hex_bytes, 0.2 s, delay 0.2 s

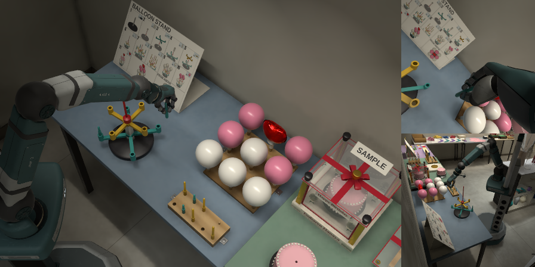R -113 1324 1044, 5 100 -7, 63 2 78, 3, tips 15 37 124, 21 57 125, 4 53 125. Base. Camera 1597, 1 82 58, 100 -1 0

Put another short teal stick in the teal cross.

A568447967D880470BFFF800800800800800800800800800800800800
